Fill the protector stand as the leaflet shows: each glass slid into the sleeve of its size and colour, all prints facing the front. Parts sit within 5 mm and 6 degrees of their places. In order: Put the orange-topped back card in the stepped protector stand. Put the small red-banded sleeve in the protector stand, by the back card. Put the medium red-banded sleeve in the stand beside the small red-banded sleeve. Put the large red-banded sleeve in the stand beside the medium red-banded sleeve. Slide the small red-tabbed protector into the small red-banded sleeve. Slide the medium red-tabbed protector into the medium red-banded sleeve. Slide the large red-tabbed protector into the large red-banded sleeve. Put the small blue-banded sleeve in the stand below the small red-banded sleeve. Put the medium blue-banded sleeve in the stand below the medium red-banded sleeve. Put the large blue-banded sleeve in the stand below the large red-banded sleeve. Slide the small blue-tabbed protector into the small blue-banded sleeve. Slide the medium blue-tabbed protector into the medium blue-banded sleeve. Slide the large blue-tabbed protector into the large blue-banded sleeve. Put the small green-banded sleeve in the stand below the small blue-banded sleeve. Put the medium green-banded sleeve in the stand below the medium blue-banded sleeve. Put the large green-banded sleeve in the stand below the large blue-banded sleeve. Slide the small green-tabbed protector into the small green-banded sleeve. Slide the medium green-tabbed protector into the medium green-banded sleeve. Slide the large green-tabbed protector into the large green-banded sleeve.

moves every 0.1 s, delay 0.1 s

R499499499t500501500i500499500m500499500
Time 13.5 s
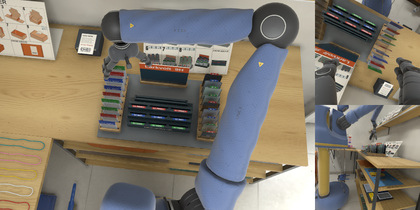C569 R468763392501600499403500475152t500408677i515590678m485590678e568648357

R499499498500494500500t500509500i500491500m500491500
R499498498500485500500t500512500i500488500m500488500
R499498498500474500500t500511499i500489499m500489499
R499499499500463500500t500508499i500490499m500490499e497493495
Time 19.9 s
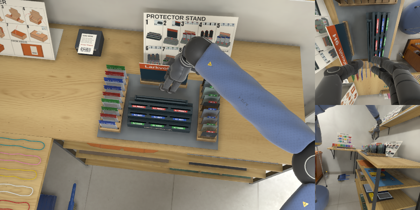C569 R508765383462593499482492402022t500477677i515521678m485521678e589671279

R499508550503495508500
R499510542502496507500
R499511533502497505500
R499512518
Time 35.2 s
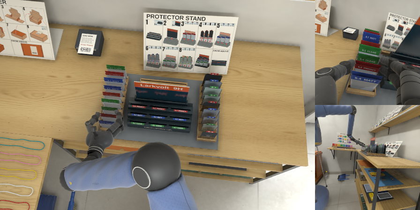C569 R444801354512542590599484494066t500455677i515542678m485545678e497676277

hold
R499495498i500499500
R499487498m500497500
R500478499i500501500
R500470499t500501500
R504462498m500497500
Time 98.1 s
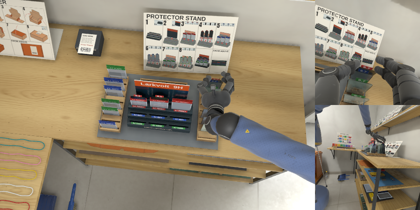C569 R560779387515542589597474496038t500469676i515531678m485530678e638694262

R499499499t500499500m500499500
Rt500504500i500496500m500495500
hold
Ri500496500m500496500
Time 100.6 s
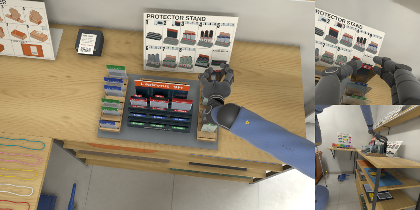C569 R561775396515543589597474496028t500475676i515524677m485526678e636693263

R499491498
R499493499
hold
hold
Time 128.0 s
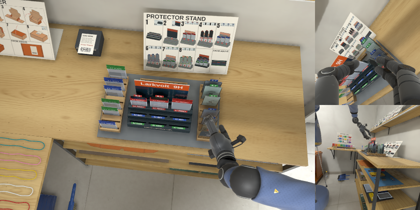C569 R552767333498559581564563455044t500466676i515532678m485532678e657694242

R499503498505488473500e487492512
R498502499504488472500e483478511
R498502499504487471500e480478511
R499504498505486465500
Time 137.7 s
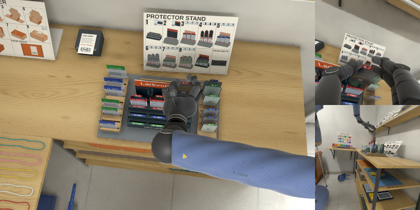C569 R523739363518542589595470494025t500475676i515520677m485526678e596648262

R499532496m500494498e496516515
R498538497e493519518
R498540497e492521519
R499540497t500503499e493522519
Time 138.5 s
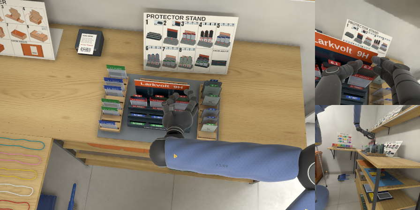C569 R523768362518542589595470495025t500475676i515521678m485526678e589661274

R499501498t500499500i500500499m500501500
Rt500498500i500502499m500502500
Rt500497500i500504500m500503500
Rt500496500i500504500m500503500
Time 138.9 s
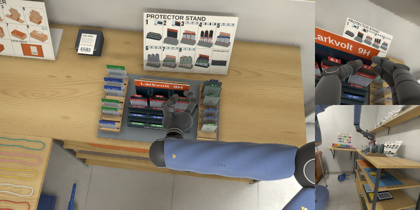C569 R523769362518542589595470494028t500474676i515521677m485528678e589661274

Rm500502500
Rt500497500m500499500
Rt500497500
hold
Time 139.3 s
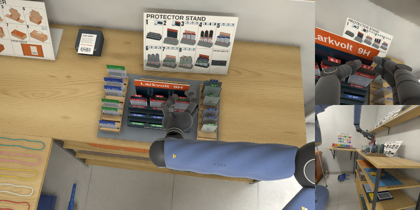C569 R523769362518542589595470494033t500471676i515524677m485529678e589661274

hold
R499491496
R497485494t500494500i500506500m500504499
R488484491500500500500t500487500i500515501m500512500
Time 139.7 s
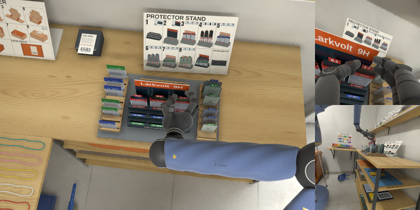C569 R522766361518542589595470495036t500468676i515525677m485529678e589660273

R478488489500500501500t500480500i500523501m500521500
R466493489500500502500t500482501i500521501m500519501e466488503
R459498489500500502500t500489500i500514500m500513500e447480500
R453501488501500502500e441485502
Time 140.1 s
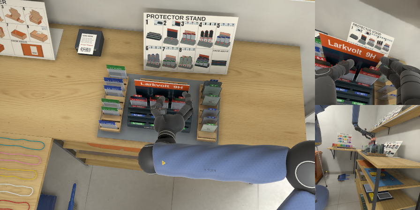C569 R510764357517542589596473495078t500448677i515549678m485549678e574653273

R451506487500500502500e446498507
R450509488500500502500e449507510
R450512490500500502500e449511510
R449514490500500502500e449514509
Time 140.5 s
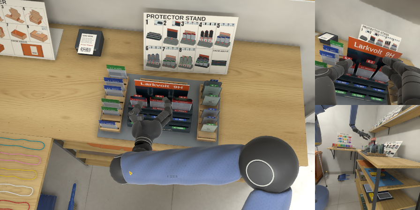C569 R489768353516542589597476494082t500447676i515551678m485552678e550653276

R448515489500500503500e450516508
R449517490501500503500e451519508
R451519491e450518504
R453520491500499502500e443509494
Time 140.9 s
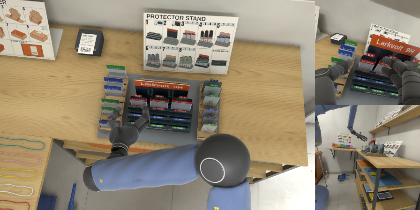C569 R468776349514543589598479494082t500447676i515551678m485552678e528660278

R455520491500499502500e444507490
R459520492501500502500e444505486
R462523492500500503500e450511489
R469520494e466516496
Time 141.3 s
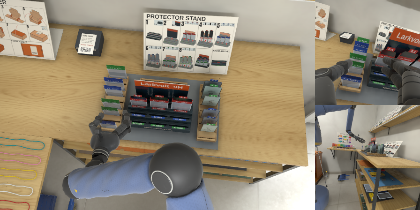C569 R450785346513542590598483494082t500447676i515551678m485552678e503662272

R477520496500499502500e478520503
R488518497
R496514498
R499507498
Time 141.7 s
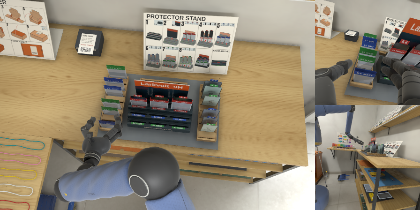C569 R443793345512542590599484494082t500447676i515551678m485552678e496668273

R500501498500500500500
hold
hold
hold
hold
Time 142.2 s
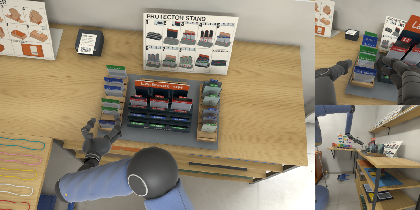C569 R443794345512543590599484494082t500447676i515551678m485552678e496669273

R500499500
hold
hold
R500499499
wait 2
R500503499
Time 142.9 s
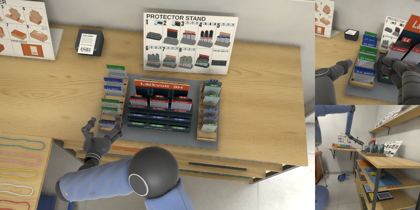C569 R444794346512543590599484494082t500447676i515551678m485552678e496669273

R499507499t500503500i500497500m500497500
R499510499t500504500
R500511499t500503500
R500510499t500503500i500498500m500498500
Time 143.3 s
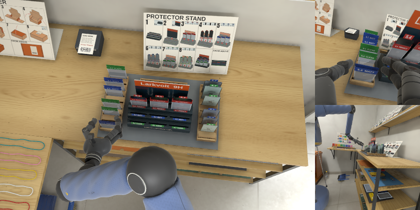C569 R444798346512543590599484494076t500450676i515549678m485549678e494672274

R500507499t500500501i500499500m500499500
R500503499
Rt500499500
R500499498
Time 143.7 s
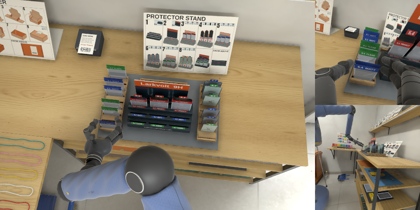C569 R444801346512542590599484494076t500450677i515548678m485549678e494674275

Rt500505499i500495500m500495500
Rt500505500
Rt500501500i500499500m500499500
Rt500503500i500498500m500498500
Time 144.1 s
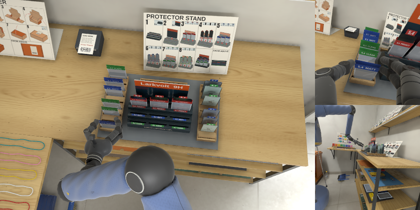C569 R444801346512543590599484494068t500454677i515544678m485546678e494674275

hold
Ri500498500m500497500
Rt500503500i500498500m500497500
Ri500498500m500496500
hold
Rt500503500i500498500
Ri500499500
R499495499t500502500
R499487499m500497500
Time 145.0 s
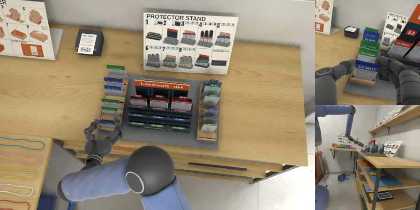C569 R444800346512543590599484494066t500455677i515541678m485545678e494674275

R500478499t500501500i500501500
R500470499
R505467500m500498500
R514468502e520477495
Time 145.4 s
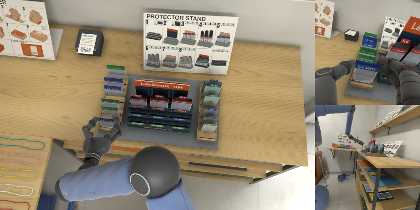C569 R444789346512543590599484494066t500455677i515542678m485545679e499666272

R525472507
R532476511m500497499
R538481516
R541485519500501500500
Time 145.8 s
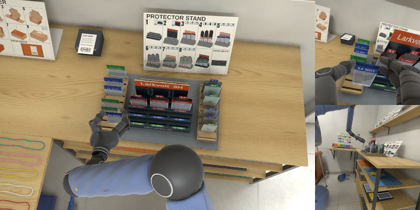C569 R457779351512543590599484495065t500456677i515542678m485543678e513656272

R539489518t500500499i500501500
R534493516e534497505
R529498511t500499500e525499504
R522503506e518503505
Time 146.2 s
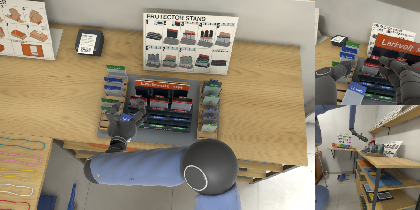C569 R473777358513543590599484494065t500456676i515543678m485543678e528653274

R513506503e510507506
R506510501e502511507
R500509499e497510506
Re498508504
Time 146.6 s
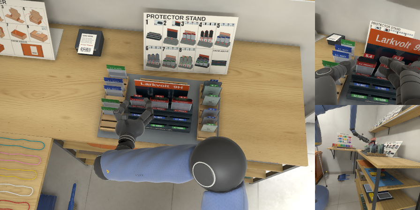C569 R477781359513543590599484494065t500455677i515543678m485543678e530656276

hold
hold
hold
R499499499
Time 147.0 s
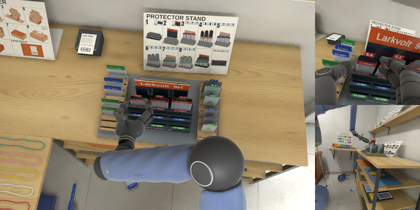C569 R477781359513543590599484494065t500455677i515543678m485543678e529656276

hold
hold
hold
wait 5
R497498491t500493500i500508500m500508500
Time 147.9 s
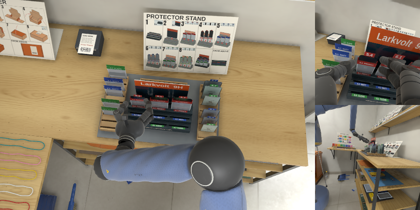C569 R477781359512543590599484494065t500455677i515543678m485543678e530656276

R496497482t500491500i500510500m500510500
R494495472499503506500
R493494464497507513500
R492494458495511520500
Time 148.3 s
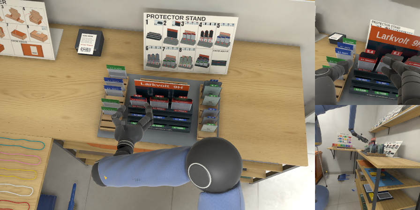C569 R475780350512545589599491491082t500447677i515552678m485552678e529653274

R491494455493515526500e502483487
R489496454492519530500e499478483
R487498453491522533500e508485490
R486503454489525533500e516496500
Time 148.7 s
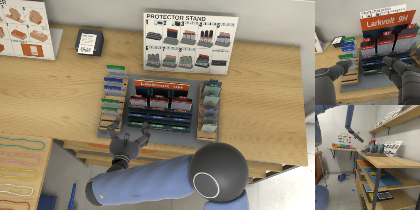C569 R471779331512557581591527468084t500446677i515552678m485553678e530646268

R486506457489526532500e509494496
R483510458489528531500e500492493
R481512458489529530500e502499500
R480515459488530528500e506511511
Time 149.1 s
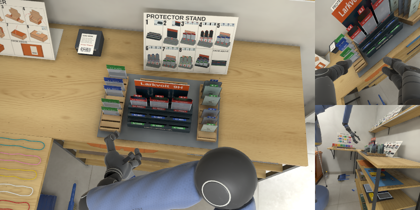C569 R465783313510573568550555433084t500446677i515552678m485553678e531643266

R481519461488532526500e507519517
R481521463488534524500e505523519
R481523465487534523500e505526519
R482526467487535522500
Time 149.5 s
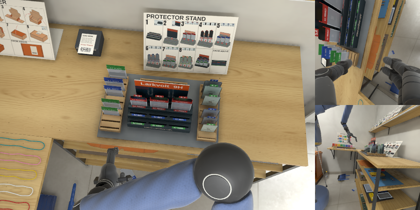C569 R457791296508586551492552415084t500446677i515552678m485553678e532651273

R485531469487536519500
R489537474487537517500
R492540480487537515500e511545527
R495539485488535513500
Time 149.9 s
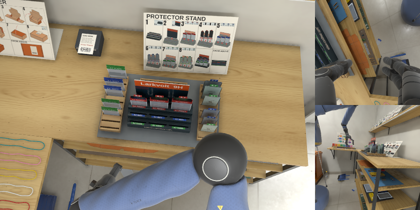C569 R452806284505595532436527428084t500446677i515552678m485553678e534668283

R497535489489532510500
R499528493491525507500
R499520495494517504500
R499510496497509502500
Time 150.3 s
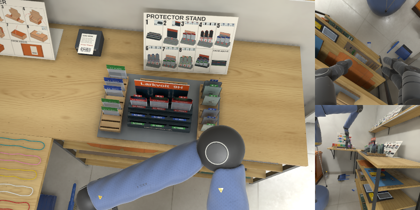C569 R451820280503599516409509459084t500446677i515552678m485553678e539683291

hold
hold
hold
B499500499
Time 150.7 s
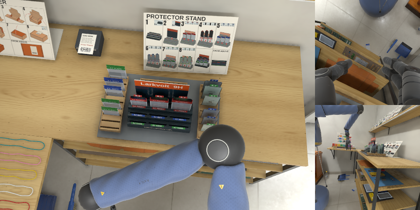C569 R451822279502599514407507464084t500446677i515552678m485553678e539684291

B491504492
B479512480
B469518470
B466519467
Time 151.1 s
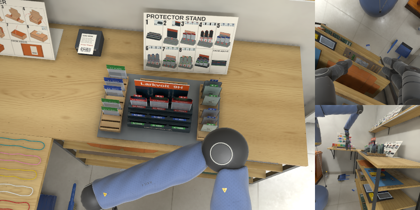C569 R454822275503599514406507467084t500446677i515552678m485553678e543684280

B470516471
B483509483
hold
hold
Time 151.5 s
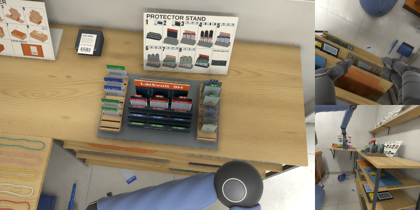C569 R458821266504599514404508474084t500446677i515552678m485553678e549685269

hold
hold
hold
hold
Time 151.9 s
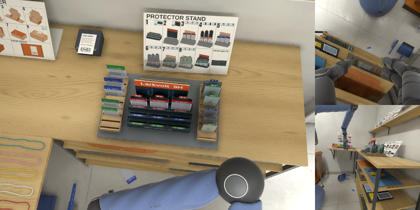C569 R459822267504599514404507474084t500446677i515552678m485553678e548684269

hold
hold
R499500499
R499502498e501505500
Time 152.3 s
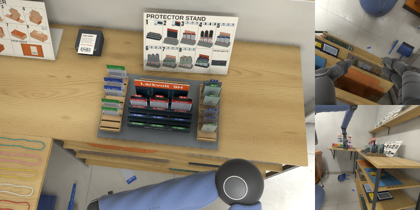C569 R459822267504599514404507474084t500446677i515552678m485553678e548684269

R499505498e501509500
R499509499e501512501
R499512500e501515501
R499516499e501519501
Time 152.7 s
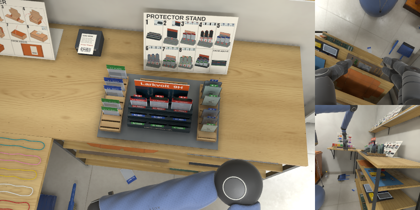C569 R459825267504599514404508474084t500446677i515552678m485553678e548688269

R499519499e501522501
R499521499e501523501
R499524499e500526502
R500522499e501524501
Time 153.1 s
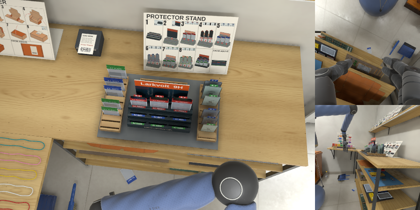C569 R459833267504599514404507474084t500446677i515552678m485553678e548695269

R500520499e502522500
R499520499e502523500
R499521499e501525501
R499521500e501524501
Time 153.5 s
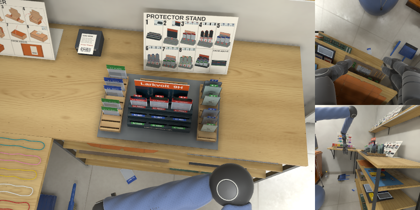C569 R459844267504599514404507474084t500446677i515552678m485553678e548707269

R499520499e501523501
R499519499e501522500
R499519499e501522500
R500521499e501523501
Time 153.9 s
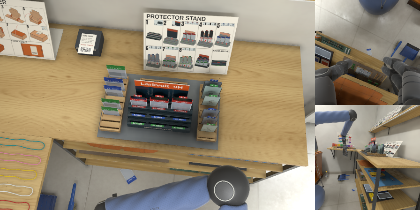C569 R459853267504599514404507474084t500446677i515552678m485553678e548716269

R500518499e502521501
R499517499e501520501
R499516499e501519500
R499517499e501520500
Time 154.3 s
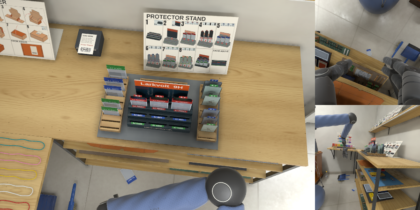C569 R459862267504599514404507474084t500446677i515552678m485553678e548724269

R499518500e502522500
R499521500e501524501
R500521499e501523501
R500519499e501522501
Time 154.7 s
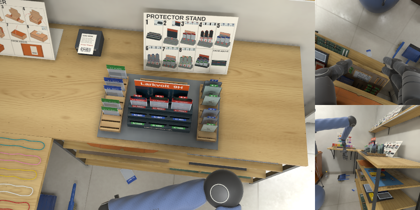C569 R459870267504599514404507474084t500446677i515552678m485553678e548733269

R499517499e501520500
R499519499e501522500
R499522499e501524501
R500521500e501524501
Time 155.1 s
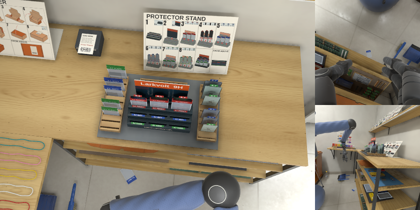C569 R459879267504599514404507474084t500446677i515552678m485553678e548742269

R499519500e501522501
R499518499e501521500
R499520499e501523500
R500521499e501524500
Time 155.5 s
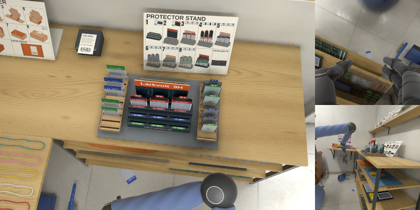C569 R459888267504599514404507474084t500446677i515552678m485553678e548751269

R500521499e501524501
R499519499e501522501
R499519500e501522501
R499519500e501522500
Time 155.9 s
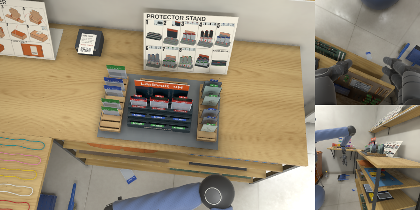C569 R458897267504599514404507474084t500446677i515552678m485553678e548760270

R500520499e501522500
R500520499e501523500
R499521499e501524501
R499521500e501524501
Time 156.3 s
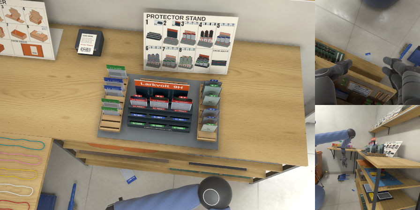C569 R459906267504599514404508474084t500446677i515552678m485553678e548769269

R499521500e501524501
R500519499e501523500
R500518499e501522500
R500517499e501520500
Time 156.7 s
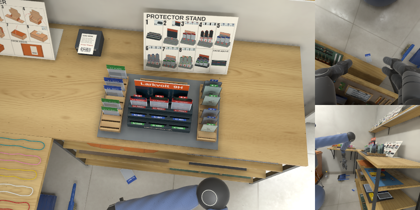C569 R459915267504599514404508474084t500446677i515552678m485553678e548778269

R499514500e501517499
R499511499e501514499
R499507499e501511500
R499504500
